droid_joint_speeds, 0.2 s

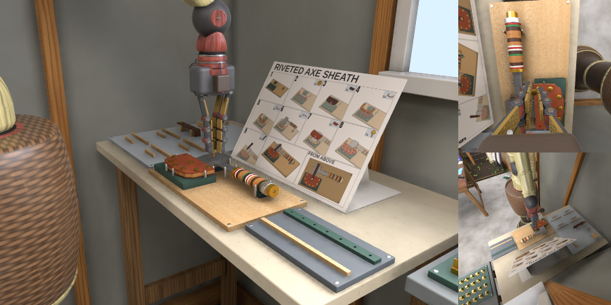R joints 15 10 37 103 -1 30 79, 495 -124 93, 0 -1 -100, -100 6 0, 10. Torso joints 284. Base. Camera -28 -859 371, 58 75 -32, 79 -61 0

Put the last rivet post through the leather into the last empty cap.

[-0.51, -0.10, 0.04, 0.12, 0.00, -0.07, 0.51, 0.94, 0.000, 0.000, 0.000, 0.00]
